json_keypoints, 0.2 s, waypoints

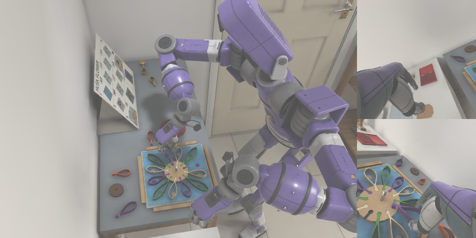R 448 -105 50, 0 4 -100, 100 -3 0, 15, tips 15 26 124, 15 67 125, 7 45 63, -11 43 56. L 498 283 221, 0 1 -100, -100 -1 0, 20, tips 15 -22 124, 15 -71 125, 7 -43 74, -10 -40 66. Base. Camera 742 635 1106, -29 -61 -74, -90 43 -1
{"right": {"points": [447.9, -109.7, 169.7, 430.8, -104.9, 49.8, 465.8, -105.8, 49.8], "thumb": [15.2, 25.8, 124.1], "index": [15.5, 66.9, 125.2], "middle": [6.8, 44.7, 63.0], "ring": [-10.7, 42.6, 56.1]}, "left": {"points": [498.1, 282.2, 341.0, 478.2, 282.8, 221.0, 518.5, 283.0, 221.0], "thumb": [14.9, -22.1, 124.2], "index": [15.2, -71.4, 125.0], "middle": [6.7, -43.5, 73.7], "ring": [-9.8, -40.3, 65.7]}, "base": [0.0, 0.0, 0.000]}

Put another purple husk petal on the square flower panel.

{"right": {"points": [448.0, -116.7, 165.3, 438.0, -105.1, 45.8, 458.5, -105.7, 45.8], "thumb": [16.1, 34.1, 122.1], "index": [16.0, 60.2, 123.6], "middle": [6.8, 44.7, 62.9]}, "left": {"points": [498.0, 282.2, 341.1, 478.2, 282.8, 221.0, 518.3, 283.0, 221.1], "thumb": [15.0, -21.9, 124.2], "index": [15.2, -71.2, 125.0], "middle": [6.7, -43.5, 73.8], "ring": [-9.8, -40.6, 65.3]}, "base": [-0.2, 0.1, 0.000]}
